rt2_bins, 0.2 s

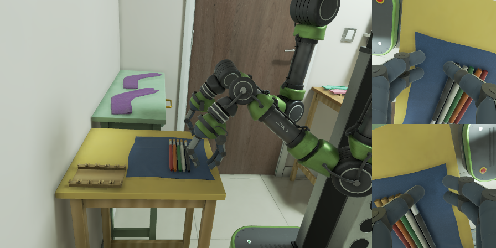R 445 -117 42, 0 0 -100, -98 19 0, 23, tips 0 -21 145, 12 19 146, -12 19 146. L 452 87 43, 5 0 -100, 99 16 5, 24, tips 0 21 145, 12 -20 147, -12 -20 146. Base. Camera 580 753 465, -9 -91 -41, -100 6 8

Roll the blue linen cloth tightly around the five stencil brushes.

0 128 128 128 128 128 128 207 128 128 128 128 128 128 128 128 128 127 129 128 127 129 129 207 128 128 128 128 128 128 128 128 128 128 128 128
